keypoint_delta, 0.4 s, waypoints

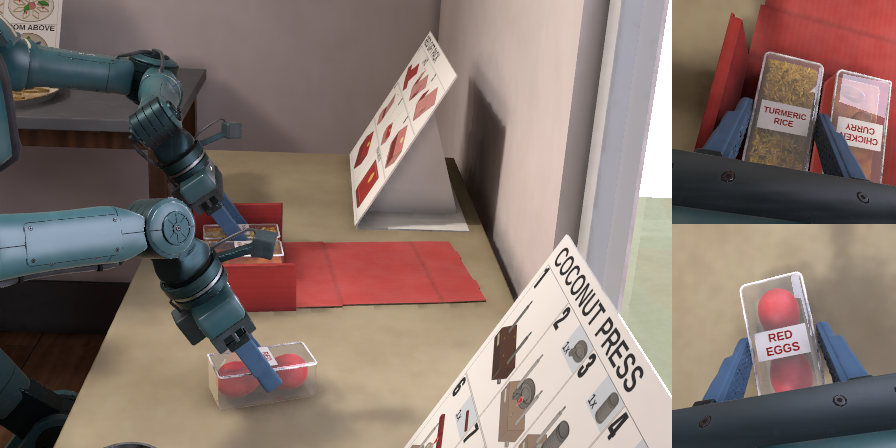R -67 536 961, 50 85 18, 34 0 -94, 61. L -129 532 1362, 57 82 8, 14 1 -99, 60. Base. Camera 574, 1 35 94, 100 -3 0

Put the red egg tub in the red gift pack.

R500497501503500489495500510 L500497500500500500500500500 B500500500
